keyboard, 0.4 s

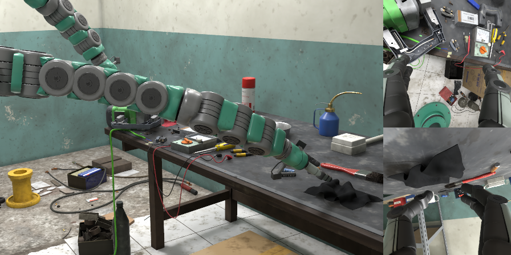R 352 460 1265, 76 55 35, -32 -15 93, 51, tips 0 -35 146, 12 33 147, -12 33 147. L -270 337 1837, 52 85 8, 66 -34 -67, 126, tips 0 76 145, 12 -74 147, -12 -74 147. Camera 530, 0 25 97, 100 1 0

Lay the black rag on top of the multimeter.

R> d27 f33 w12 q2 x1 L> x1
